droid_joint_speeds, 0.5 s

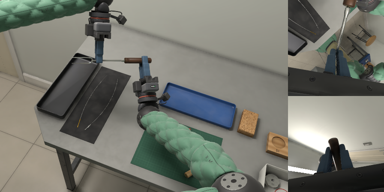R joints -52 116 23 109 111 65 89, 836 -467 251, 83 28 48, 37 37 -85, 18. L joints 102 -10 -92 48 -44 106 3, 769 -323 288, -58 -10 -81, -70 -45 55, 5. Torso joints 561. Camera 55 -527 1018, 63 3 -78, 16 -98 9

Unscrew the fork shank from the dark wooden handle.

[0.01, -0.01, 0.00, 0.00, 0.00, 0.00, 0.00, 1.00, -0.59, 0.07, 0.53, -0.13, 0.94, -0.05, 0.42, 1.00, -0.001]
